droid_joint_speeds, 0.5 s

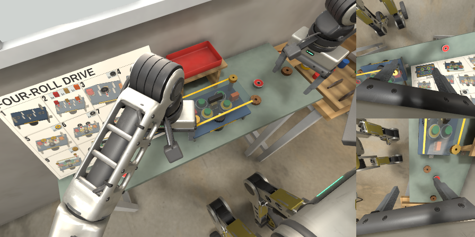R joints 131 44 -100 112 -57 96 149, 350 -158 207, 1 0 -100, 99 15 1, 90. L joints 114 51 -82 108 113 -110 -149, 378 214 210, 1 0 -100, 51 86 1, 90. Torso joints 323. Camera 211 267 624, 42 -20 -89, -51 -86 -4

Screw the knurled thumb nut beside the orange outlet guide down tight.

[0.02, 0.06, 0.03, 0.07, 0.02, 0.03, -0.03, 0.18, 0.00, 0.00, 0.00, 0.00, 0.00, 0.00, 0.00, 0.18, 0.000]
